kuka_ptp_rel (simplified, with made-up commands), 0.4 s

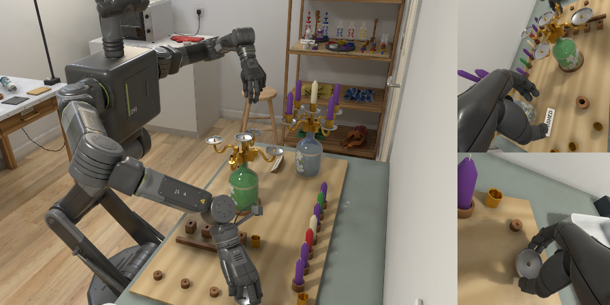R joints 91 47 -120 78 52 -54 95, 588 -398 801, 0 0 -100, 76 -65 0, 49, tips 15 13 124, 24 76 126, 6 77 126, -9 40 62, -21 39 55. L joints 74 77 -51 123 100 -73 -3, 380 257 1056, 0 0 -100, -64 76 0, 47, tips 14 -16 124, 24 -78 125, 6 -77 125, -10 -40 66, -21 -39 60. Torso joints 286. Base. Camera 805 -1046 1571, -32 82 -48, 93 36 -2

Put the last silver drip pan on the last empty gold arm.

R: PTP_REL {A1 2.14, A2 1.25, A3 0.72, A4 2.55, A5 0.76, A6 -2.34, A7 -1.04}
R: GRIP(33.9)
R: SET_ring({ring_x 0.1, ring_y 0.8, ring_z -3.5})
R: SET_little({little_x -0.7, little_y 1.0, little_z -2.9})
L: GRIP(46.4)
